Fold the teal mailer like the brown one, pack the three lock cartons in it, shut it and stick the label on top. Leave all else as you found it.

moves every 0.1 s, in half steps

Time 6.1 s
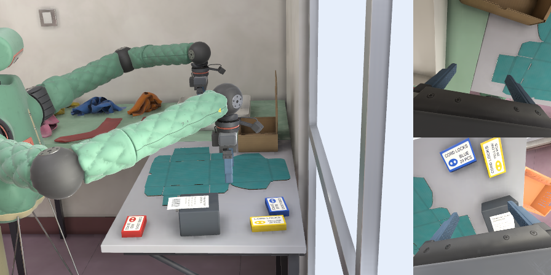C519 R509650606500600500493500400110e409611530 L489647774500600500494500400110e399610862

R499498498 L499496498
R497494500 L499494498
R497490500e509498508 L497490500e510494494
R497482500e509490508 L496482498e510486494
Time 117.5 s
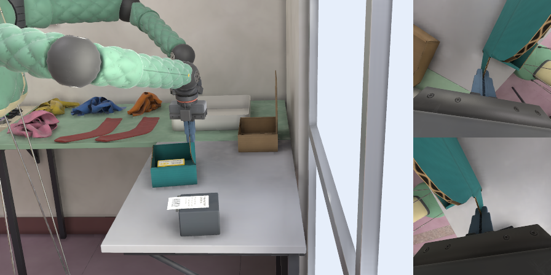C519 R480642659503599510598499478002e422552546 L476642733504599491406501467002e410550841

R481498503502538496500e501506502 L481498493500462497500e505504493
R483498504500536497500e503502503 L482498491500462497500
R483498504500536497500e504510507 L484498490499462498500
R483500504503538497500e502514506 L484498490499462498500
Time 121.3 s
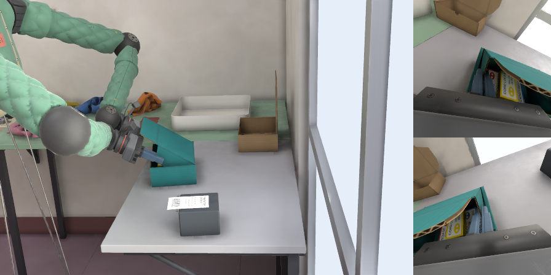C519 R456662670588547504499511401002e412593550 L453662719588547507513491401002e407590832

hold
L497496497500500500518
hold
hold
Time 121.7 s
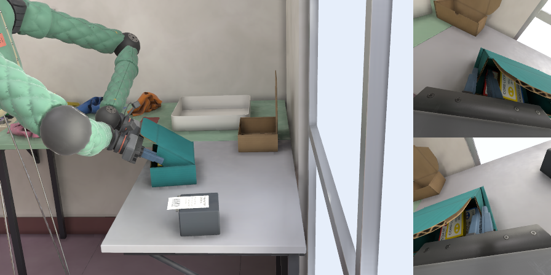C519 R456662670588547504499510401002e412593550 L453662719588547507513490401020e407590832

hold
L496496498
L486492499
L475486498
L466478500
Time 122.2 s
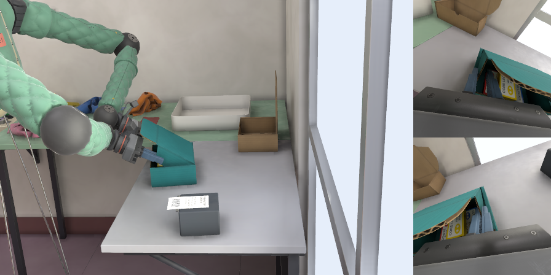C519 R456662670588547504499511401002e412593550 L450661719588547507513491401020e406590832

L464472504500502500500e495490510
L471468512502512509500e489462530
L477466519506524516500e480434554
R499500498 L485464526507530520500e470420564
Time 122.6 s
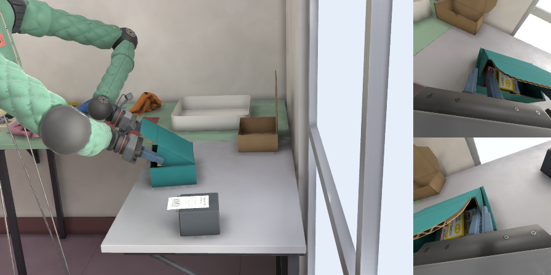C519 R456662670588547505500510401002e412593550 L445655721586551502507492401020e403583839

L492464528505530522500e463416565
L500464528505530522500e461414559
L506464526507530520500e466414550
L517466517507530520500
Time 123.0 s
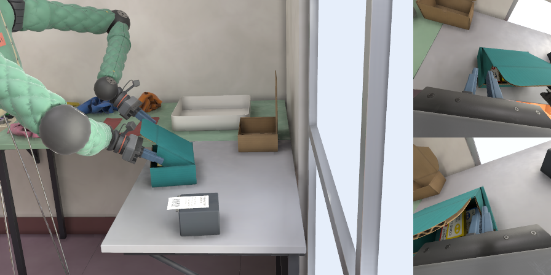C519 R456662670588546505500510401002e412593550 L444647728574565485483497402020e395565852

L525466508507532523500
L533470499507532523500
L536476490505530522500
L538482486507528520500e533428483
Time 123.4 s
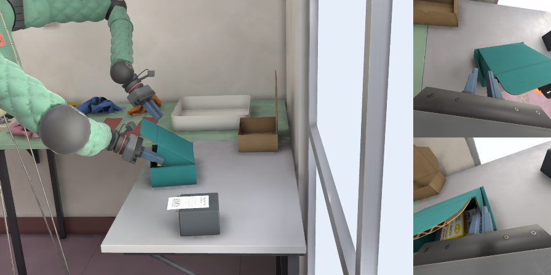C519 R456662670588546505500510401002e412593550 L451642728558577473461496408020e393550855

L538482483507530520500
L537484482507530520500e541436468
L539484481505530522540e540452466
L536488478507530523540e545470460
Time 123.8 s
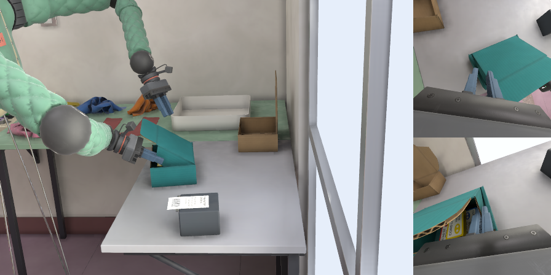C519 R456662670588546505500510401002e412593550 L460639725538586466443493418025e400536850

L535492473508530522540e551474455
L531496469507530520523e557478444
L527500467505530522500e559476440
L523506465505530522500
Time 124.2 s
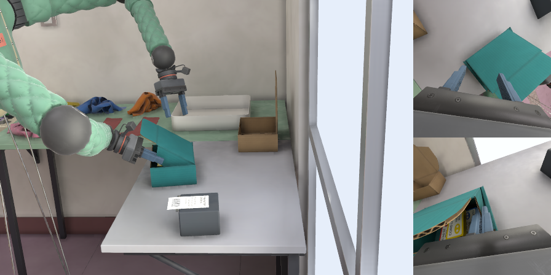C519 R456662670588546504500510401002e412593550 L467639719516592464428486433070e410530840

L520508462507530520500
L517512462507530520500
L516512460507530520500
L516512460507530520500e559530424
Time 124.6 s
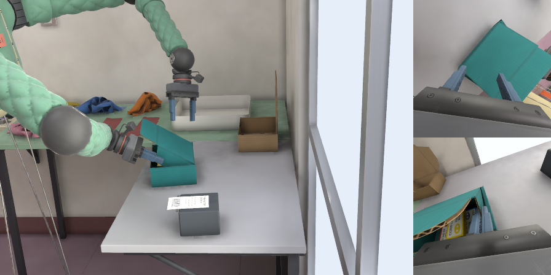C519 R456662670588546505500510401002e412593550 L472641711493594467417476449070e421532828

L516512460507530520500e555534425
L516514460505532522500e554538421
L515518462507530520500
L513516463507530520500
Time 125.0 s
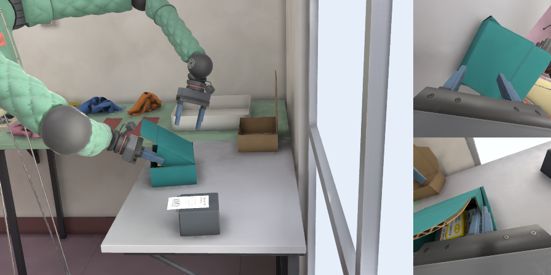C519 R456662670589546504500510401002e412593550 L476645704474593474413466465070e432537813

L507522462507530520500
L500526469507530520500
L491530476507530520500e536544415
L483532489507530520500e529542423
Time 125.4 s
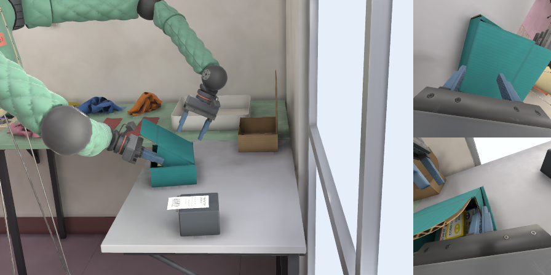C519 R456662670589546505500510401002e412593550 L477651696453587488414451486070e439545797

L479528497505528519500e523540434
L480524501503516510500
L483522501503506503500
L483522501
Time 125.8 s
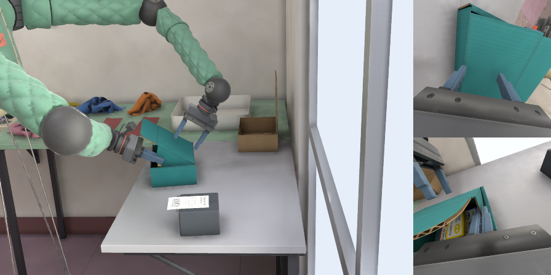C519 R456662670588546505500510401002e412593550 L473657695444583498417444495070e442550790

L484524500
L490522501
L496516501
L496514501
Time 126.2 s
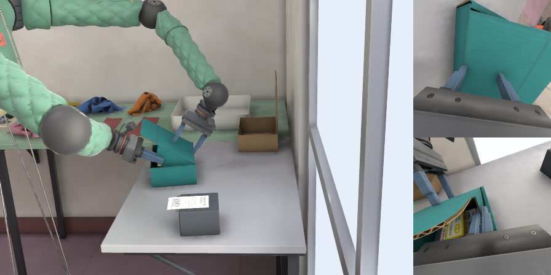C519 R456662670588547504500510401002e412593550 L472660695445583498417445495068e442552790

hold
hold
R497498500500500500518
hold
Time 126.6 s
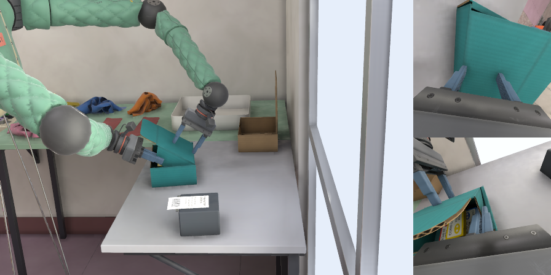C519 R456662670589546505500510401002e412593550 L472660695445583498417445495067e442553789

hold
hold
hold
hold
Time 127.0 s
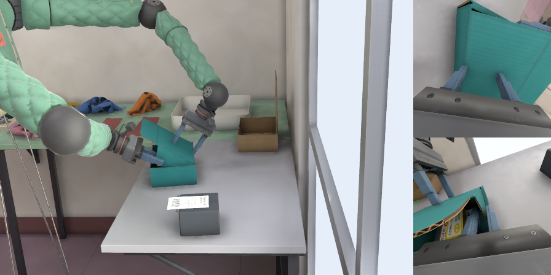C519 R456662669588546504500510401020e412593550 L472661695445583498417445495068e442553789

R488492502
R472482500
R455472493499500508500e496490485
R449464480498498523500e495464470
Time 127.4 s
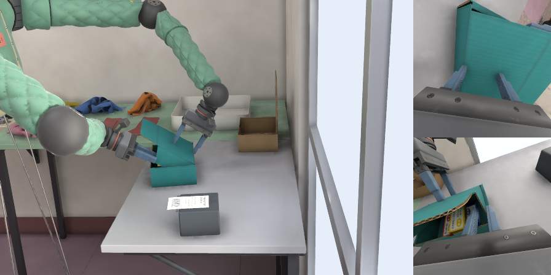C519 R451659669587549504499510401020e411592548 L472661695445583498417445495068e442553789

R459456469496496532480
R472448464496496535500
R481440469494496536500e495426457
R487432485495496538500e508422475 Le501514486
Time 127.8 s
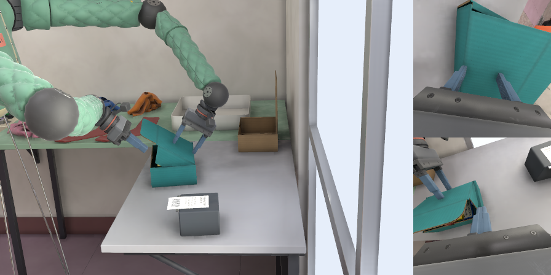C519 R444647661570571505501506400000e409579538 L472661695445583498417445495068e442553790

R490426503497498537500e518424490
R490424513497498537500e524430503
R488436529494496536500e535440520
R489448549495496538500
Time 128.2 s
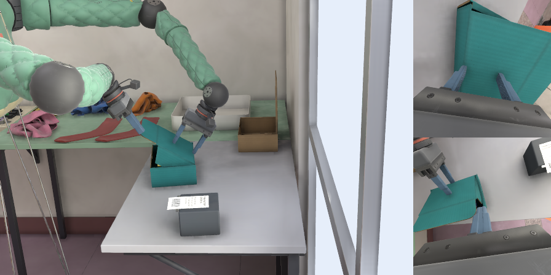C519 R441633665548588504502504400000e414565539 L472661695445583498417445495068e442552789

R490468563497496537500
R491484573496496535500
R491500570496496535500e550498575
R492512562496496535500
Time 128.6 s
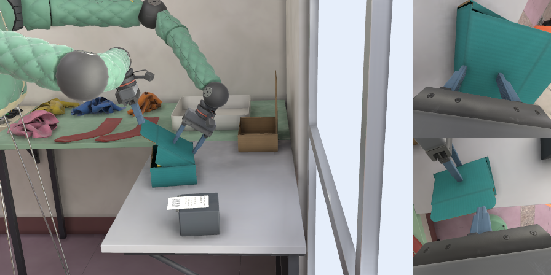C519 R440631678526596503503502400000e424561553 L472661695445583498417445495068e442552789

R494522542497496537500
R494530521497496537500
R498526504498498528500
hold
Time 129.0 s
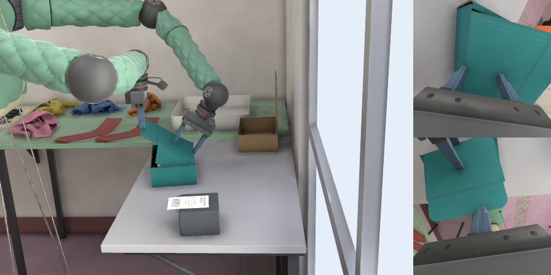C519 R440637684500600500505500400000e428565560 L472661695445583498417445495068e442552789

hold
hold
R484532500
R472566500e495536507
